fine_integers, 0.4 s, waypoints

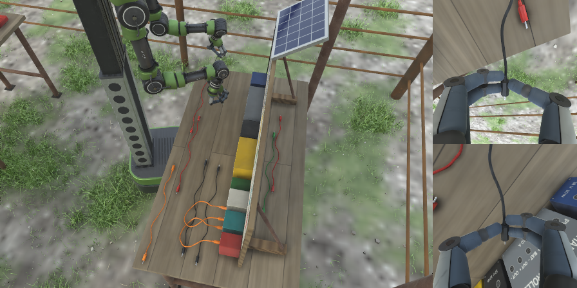R 437 -144 939, 28 15 -95, 83 45 32, 6, tips 0 -13 127, 12 9 130, -12 11 131. L 475 233 942, 21 -9 -97, -65 73 -21, 6, tips 0 13 127, 12 -9 130, -12 -11 130. Base. Camera 280 -1310 2248, 6 55 -83, 99 -11 0
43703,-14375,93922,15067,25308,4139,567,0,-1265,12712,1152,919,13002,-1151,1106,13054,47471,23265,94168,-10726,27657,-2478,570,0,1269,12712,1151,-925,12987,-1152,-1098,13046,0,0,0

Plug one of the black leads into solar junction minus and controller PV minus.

47144,-13834,93828,10774,28035,3362,0,0,-553,12319,1151,303,12655,-1152,286,12650,48231,22294,94184,-6721,29403,-2227,0,0,568,12363,1152,-212,12610,-1151,-355,12656,-5,14,3
